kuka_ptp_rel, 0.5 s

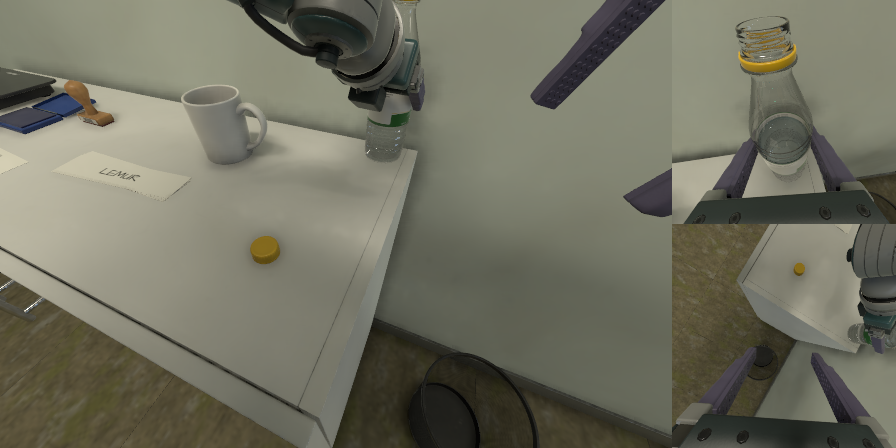R joints 81 32 -73 99 -89 88 -49, 348 -52 168, 1 28 -96, 90 41 13, 80. L joints 73 23 -100 75 -163 48 86, 566 104 87, 83 -5 -56, -7 -100 -1, 62. Torso joints 545. Camera 173 31 230, 63 26 -73, 39 -92 0

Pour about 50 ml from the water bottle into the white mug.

R: PTP_REL {A1 0.02, A2 -0.07, A3 0.00, A4 -0.13, A5 -0.02, A6 -0.01, A7 -0.06}
L: PTP_REL {A1 1.25, A2 0.92, A3 0.32, A4 1.98, A5 1.33, A6 1.12, A7 -0.94}
L: GRIP(54.1)
